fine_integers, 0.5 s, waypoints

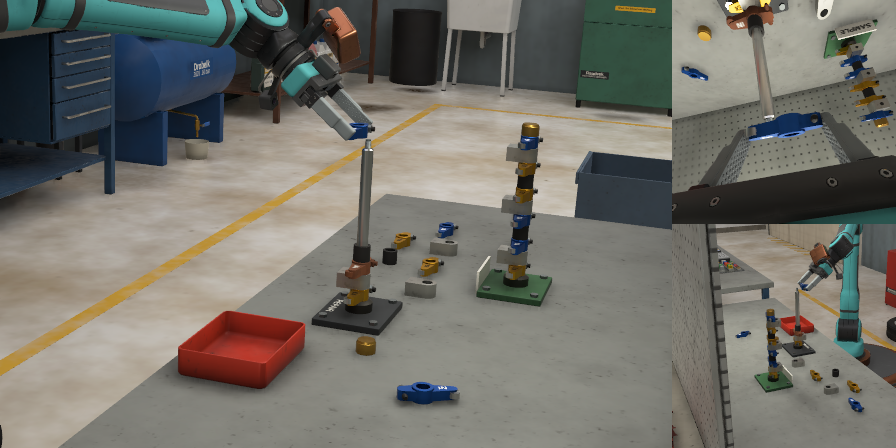R 376 544 303, 73 22 -64, -29 96 0, 82. Camera 1331 -882 615, -55 79 -26, 82 58 5
37562,54382,30277,-3333,22479,1535,8213

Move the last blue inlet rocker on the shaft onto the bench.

34071,62073,17252,-3340,22495,1550,7245
